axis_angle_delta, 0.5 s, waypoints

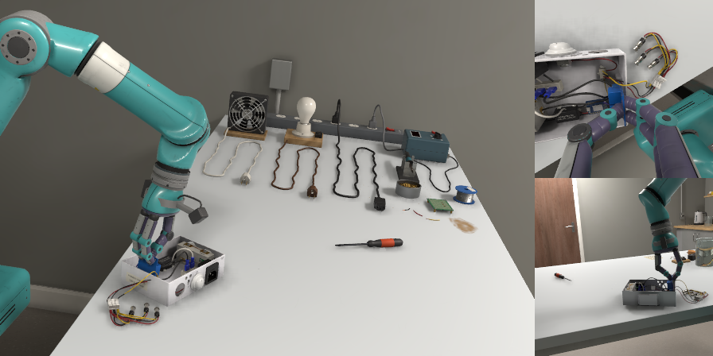R 111 -332 72, -14 17 -98, -87 46 20, 0, tips 0 -5 122, 10 4 123, -10 5 123. Camera -838 -581 573, 94 7 -34, 11 -99 11

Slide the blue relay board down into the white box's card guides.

position: -0.2 -0.1 0.2; rotation: -0.26 0.96 -0.10 0.1; thumb: 0.0 2.3 -1.4; index: 0.0 -2.1 -1.3; middle: 0.0 -2.0 -1.2
